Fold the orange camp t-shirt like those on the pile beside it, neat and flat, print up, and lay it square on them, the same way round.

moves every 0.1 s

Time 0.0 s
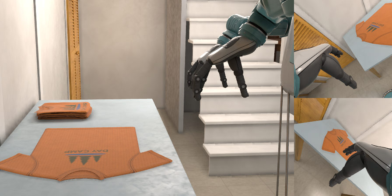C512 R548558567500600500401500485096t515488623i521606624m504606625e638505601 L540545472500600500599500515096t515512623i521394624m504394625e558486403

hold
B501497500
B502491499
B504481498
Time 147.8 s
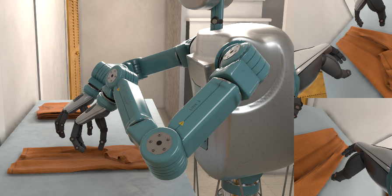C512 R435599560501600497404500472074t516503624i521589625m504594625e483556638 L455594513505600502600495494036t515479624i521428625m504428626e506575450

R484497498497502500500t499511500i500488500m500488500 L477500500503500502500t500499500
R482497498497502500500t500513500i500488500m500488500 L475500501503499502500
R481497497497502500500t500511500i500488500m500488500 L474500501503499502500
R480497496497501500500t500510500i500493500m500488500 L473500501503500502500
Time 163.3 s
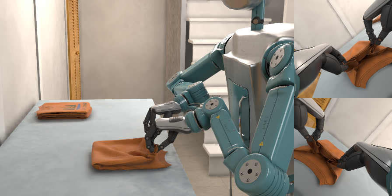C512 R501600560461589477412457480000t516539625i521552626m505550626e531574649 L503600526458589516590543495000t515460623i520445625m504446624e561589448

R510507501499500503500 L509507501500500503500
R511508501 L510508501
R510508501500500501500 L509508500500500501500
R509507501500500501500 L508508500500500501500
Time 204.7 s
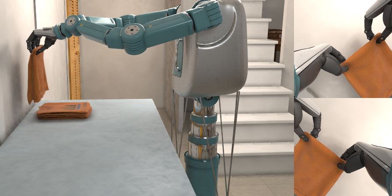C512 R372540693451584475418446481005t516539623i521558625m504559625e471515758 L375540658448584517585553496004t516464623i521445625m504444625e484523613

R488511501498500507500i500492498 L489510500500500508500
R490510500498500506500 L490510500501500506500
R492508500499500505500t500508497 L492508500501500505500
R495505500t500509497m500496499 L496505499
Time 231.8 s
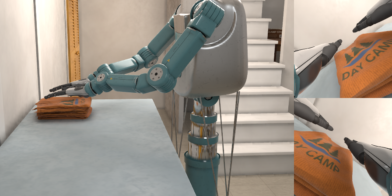C512 R406604695464590475410460485029t555604574i527643597m504653602e497558761 L409604661460590517592540503030t556396574i527356597m504347602e511561613

R524500503501501501500 L525500505
R525501503501501501500 L525501505499500501500
R525501503501501501500 L524501505499500501500e516508493
R524501504 L524501505498500500500
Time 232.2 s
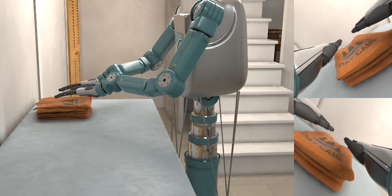C512 R416604696462590477410458485029t555604574i527643597m504653602e504562766 L420604663459590516591541503030t556396574i527356597m504347602e519566611

R523500503501501500500 L523500505
R521500503501501500500 L522500505
R519501503 L520501504
R517504502 L517503503
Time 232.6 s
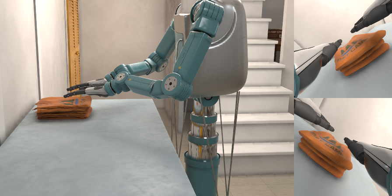C512 R425604698462590478410458486029t555604574i527643597m504653602e511564769 L429604665459590515591541502030t556396574i527356597m504347602e526568609

R515506501 L515506502500500501500
R513508501e508503504 L513508501
R510507501e506502503 L510507501500500500500
R506505501e504501501 L505504501
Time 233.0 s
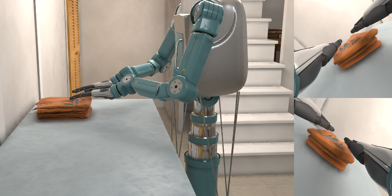C512 R431607698462590478410458486029t555604574i527643597m504653602e515565771 L435607666458590515591542502030t556396574i527356597m504347602e531570609

Re501500500
hold
hold
R500502500 L500502500
R500504500 L500505500
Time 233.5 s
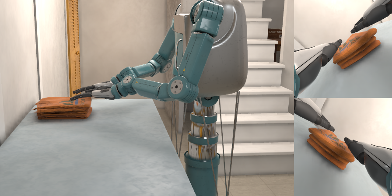C512 R431607698462590478410458486029t555604574i527643597m504653602e515565771 L435607666458590515591542502030t556396574i527356597m504347602e531570609

R500507500 L500507500
R500508500 L500508500
R500509500 L500509500
R500509500 L500509500
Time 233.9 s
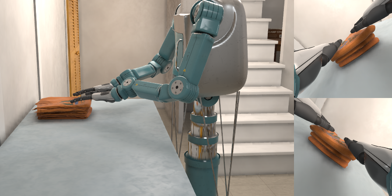C512 R431610698462590478410458486029t555604574i527643597m504653602e516566770 L435610666458590515591542502030t556396574i527356597m504347602e531571610

R500510500 L500509500
R500509499 L500509500
R500509500 L500509500
R500508500 L500508500
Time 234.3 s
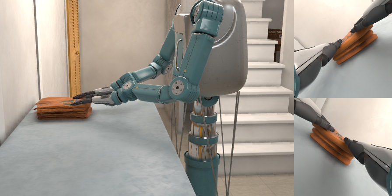C512 R431614698462590478410458486029t555604574i527643597m504653602e517567768 L435614666458590515591542502030t556396574i527356597m504347602e532571611

R500507500 L500507500
R500506500 L500506500
L500504500
hold
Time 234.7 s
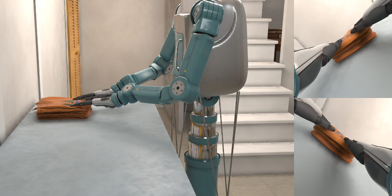C512 R431616698461590478410458486030t555604574i527643596m505655601e518568767 L435616666458590515591542502030t556396574i527356597m504345600e532572612

Lm500502502
Rm499498502 Lm500502503
hold
R500498500i500500501 L500498500
R500492500m499498502 L500492500i499501500m500503503e496498493
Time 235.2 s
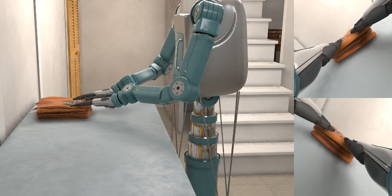C512 R431616698461590478410458486030t555604574i527644596m505654601e518568767 L435616666458590515591542502030t556396574i527356597m504346601e533572612

R500485500 L500485500m500503503
R500481500m500498502 L499481500
R500479500m501500500e493493508 L500479500i500499499m500500499
R499478500m500501499e492493508 L500478500m500499498
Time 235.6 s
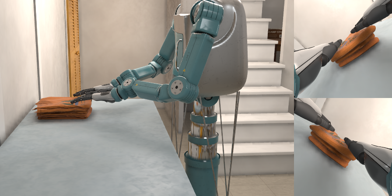C512 R431609698462590478410458486029t555604574i527643597m504652603e516566770 L435609666458590515591542502028t556396574i526357597m504348604e531571609

R500477501m500501499e493493508 L500477500500501499500m500498498
R502477502501499498500 L501476498500501498500
R503475503501498497500 L503475496499502497500
R505475505502498495500 L505475495499502495500
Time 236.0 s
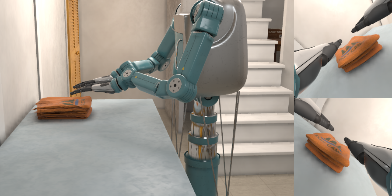C512 R432599699464591478410460484029t555604574i527643597m504653602e513563774 L436599665461591515592540500030t556396574i526356596m504346602e529569605

R507475507502498494500 L507475494499503493500
R508476508502497493500 L508475493500503492500
R508475508502497492500 L508475492500503492500
R507475508502498492500 L508475492499502492500e486489487
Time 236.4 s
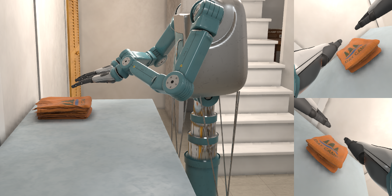C512 R436589702474594480407470480029t555604574i527643597m504653602e508557780 L440589662471594516595530496030t556396574i526356596m504346602e525565600

R507475508502498492500e486483511 L507475493499501492500
R506475507502499492500e486484509 L507476494499501492500
R505476507502500493500e487485506 L506476494500500493500
R505477506502500493500 L505477493500500493500
